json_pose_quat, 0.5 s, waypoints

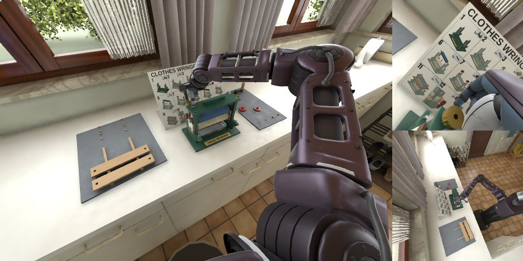R 577 -251 207, -1 0 -100, 100 -2 -1, 20, tips 12 17 104, 13 62 105, 5 37 62, -8 33 55, -18 33 50. Base. Head -28 46. Camera 122 -40 559, 61 -32 -72, -47 -88 0
{"arm": {"position": [0.577, -0.251, 0.207], "rotation": [0.003, -0.715, -0.699, 0.005], "gripper": 0.020, "thumb": [0.012, 0.017, 0.104], "index": [0.013, 0.062, 0.105], "middle": [0.005, 0.037, 0.062], "ring": [-0.008, 0.033, 0.055], "little": [-0.018, 0.033, 0.050]}, "base": [0.000, 0.000, 0.000], "head": [-0.487, 0.803]}

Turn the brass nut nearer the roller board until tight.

{"arm": {"position": [0.577, -0.251, 0.208], "rotation": [0.001, -0.364, -0.931, 0.001], "gripper": 0.011, "thumb": [0.013, 0.022, 0.104], "index": [0.013, 0.056, 0.105], "middle": [0.005, 0.036, 0.061], "ring": [-0.008, 0.033, 0.056]}}
